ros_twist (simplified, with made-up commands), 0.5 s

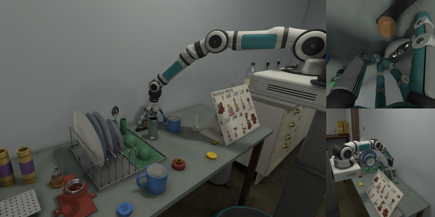R 729 245 23, 20 -4 -98, 96 -18 20, 4, tips 0 -10 146, 99 -32 140, 7 8 147, -6 7 147, -98 -32 141. Base. Camera -154 950 552, 69 -63 -37, -66 -75 6

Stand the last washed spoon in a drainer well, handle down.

twist: {linear: {x: -0.042, y: -0.041, z: 0.000}, angular: {x: 0.04, y: 0.12, z: -0.46}}
gripper: {position: 0.000}
thumb: {thumb_x: 0.000, thumb_y: 0.000, thumb_z: 0.000}
index: {index_x: -0.013, index_y: 0.003, index_z: 0.007}
middle: {middle_x: 0.000, middle_y: 0.000, middle_z: 0.000}
ring: {ring_x: 0.000, ring_y: 0.000, ring_z: 0.000}
little: {little_x: 0.010, little_y: 0.002, little_z: 0.004}
cmd_vel: {linear: {x: 0.000, y: 0.000}, angular: {z: 0.000}}
